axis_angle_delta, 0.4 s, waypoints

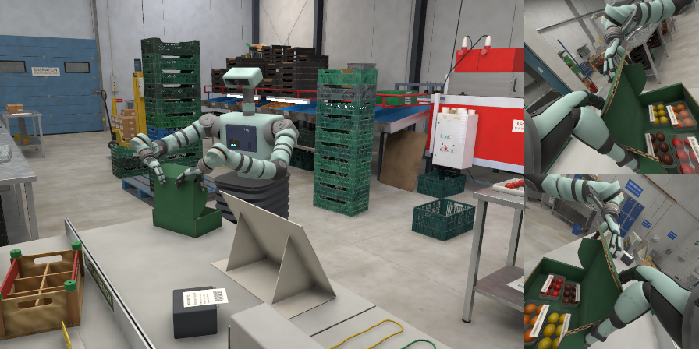R 558 -88 206, -11 27 -96, 53 83 17, 81, tips 12 -12 103, 18 89 104, 3 90 105. L 565 86 205, -13 -27 -95, -50 85 -18, 81, tips 12 12 103, 18 -89 104, 4 -89 105. Base. Camera 1759 1187 655, -82 -52 -24, -54 84 1

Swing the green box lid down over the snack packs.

right position: -3.1 1.0 -1.0; rotation: 0.08 -1.00 0.00 10.7; gripper: 7.6; thumb: 0.2 0.3 0.1; index: 0.0 0.0 0.0; middle: 0.0 -0.1 0.0
left position: -3.0 -0.9 -1.0; rotation: -0.15 -0.99 -0.01 10.2; thumb: 0.1 -0.1 0.1; index: 0.1 0.0 0.0; middle: 0.0 0.1 0.0
base: 0.0 0.0 0.0
